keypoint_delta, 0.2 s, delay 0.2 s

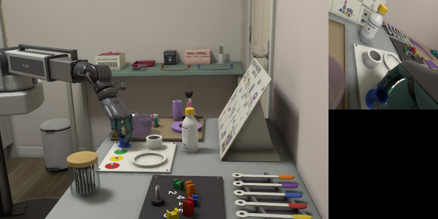R -152 424 1171, 0 100 0, 63 0 -78, 26, tips 15 26 122, 24 67 123, 6 68 123, -8 29 64, -17 31 56. Base. Camera 466, -1 28 96, 100 4 0

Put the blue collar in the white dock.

R500510501510501487491501510t502519494i498489497m500491497r500500499l501500501 B500500500
